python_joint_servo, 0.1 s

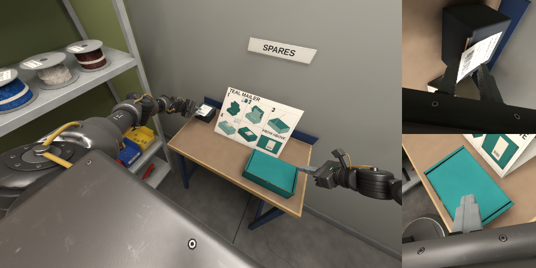R joints 73 45 -98 94 -29 4 -113, 587 -172 194, 28 65 -71, 92 -40 0, 0. L joints 62 37 -105 33 -1 23 12, 749 453 98, 71 -31 -63, 67 0 74, 29. Torso joints 929. Base. Camera 116 41 770, 54 34 -77, 53 -85 0
right.servo_j([1.282, 0.791, -1.709, 1.647, -0.507, 0.064, -1.964])
right.gripper.move(0.000)
left.servo_j([1.083, 0.640, -1.827, 0.575, -0.020, 0.404, 0.216])
left.gripper.move(0.029)
torso.move(0.929)
base.move(0.000, 0.000, 0.000)

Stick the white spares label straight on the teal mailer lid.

right.servo_j([1.282, 0.793, -1.708, 1.651, -0.507, 0.061, -1.964])
left.servo_j([1.084, 0.644, -1.827, 0.587, -0.020, 0.396, 0.216])
left.gripper.move(0.027)
